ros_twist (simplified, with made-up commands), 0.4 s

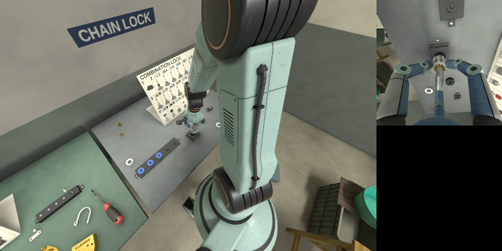R 288 -148 87, -1 0 -100, 80 -59 -1, 30, tips 0 -22 146, 20 12 146, -20 11 146. Base. Camera 23 159 672, 41 -41 -82, -71 -71 0

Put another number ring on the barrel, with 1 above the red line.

twist: {linear: {x: 0.000, y: 0.000, z: 0.000}, angular: {x: 0.00, y: 0.00, z: 0.00}}
gripper: {position: 0.039}
thumb: {thumb_x: 0.000, thumb_y: -0.027, thumb_z: 0.008}
index: {index_x: 0.035, index_y: 0.018, index_z: 0.011}
middle: {middle_x: -0.038, middle_y: 0.020, middle_z: 0.011}
cmd_vel: {linear: {x: 0.000, y: 0.000}, angular: {z: 0.000}}
